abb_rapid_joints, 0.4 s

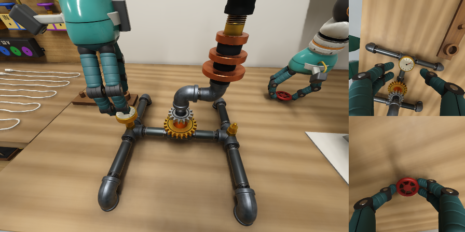R joints 56 83 -74 97 -105 58 159, 431 -467 24, 14 -11 -98, 58 81 -1, 42, tips 0 -30 145, 12 29 146, -12 30 146. L joints 104 35 -98 99 99 -66 -106, 410 17 128, -1 0 -100, 99 -12 -1, 54, tips 0 36 145, 12 -35 147, -12 -35 147. Torso joints 488. Base. Head -16 44. Camera 187 -23 269, 69 -20 -69, -28 -96 0
T_ROB_R: MoveAbsJ [55.5,83.2,-74.4,97.2,-104.7,57.7,159.1], vmax, fine, tool0;
T_ROB_R: g_MoveTo 41.9;
T_ROB_R: Set_thumb [0.0,-29.5,145.5];
T_ROB_R: Set_index [11.5,28.9,146.5];
T_ROB_R: Set_middle [-11.5,30.1,146.4];
T_ROB_L: MoveAbsJ [103.9,35.4,-98.3,98.6,99.4,-66.2,-106.5], vmax, fine, tool0;
T_ROB_L: g_MoveTo 53.9;
T_ROB_L: Set_thumb [0.0,36.3,145.1];
T_ROB_L: Set_index [11.5,-34.7,146.9];
T_ROB_L: Set_middle [-11.5,-34.9,146.5];
Set_torso [487.5];
Set_base [0.0,0.0,0.0];
Set_head [-16.1,43.9];

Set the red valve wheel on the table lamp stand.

T_ROB_R: MoveAbsJ [56.3,84.6,-73.7,98.6,-103.7,59.0,158.9], vmax, fine, tool0;
T_ROB_R: g_MoveTo 26.9;
T_ROB_R: Set_thumb [0.0,-18.5,142.9];
T_ROB_R: Set_index [11.5,21.2,144.8];
T_ROB_R: Set_middle [-11.5,21.6,144.6];
T_ROB_L: g_MoveTo 54.3;
T_ROB_L: Set_thumb [0.0,36.6,145.2];
T_ROB_L: Set_index [11.5,-35.9,147.0];
T_ROB_L: Set_middle [-11.5,-35.3,146.5];
Set_head [-16.0,43.9];
